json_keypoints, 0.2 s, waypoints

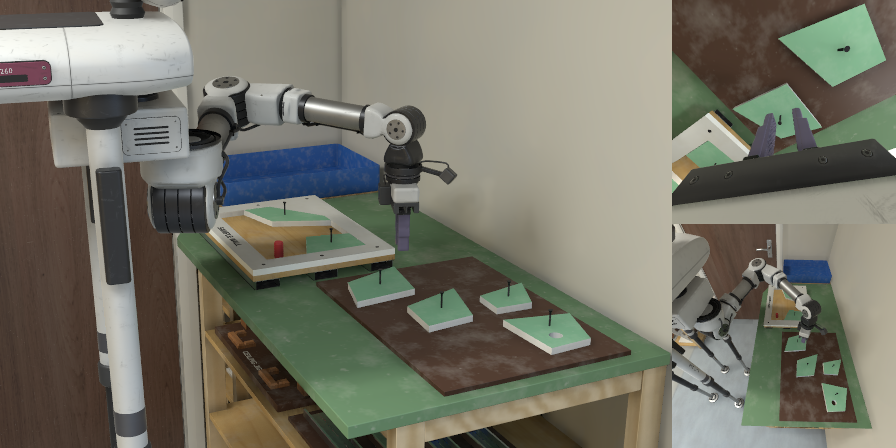R 660 90 115, 1 1 -100, -24 -97 -1, 24. Base. Camera 22 -1574 729, 28 91 -31, 96 -29 -1
{"arm": {"points": [659.7, 88.4, 234.9, 665.6, 111.4, 115.2, 655.0, 68.3, 114.6]}, "base": [0.0, 0.0, 0.000]}

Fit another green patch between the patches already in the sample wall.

{"arm": {"points": [675.1, 38.2, 231.7, 680.4, 60.3, 111.8, 670.5, 17.0, 111.6]}}
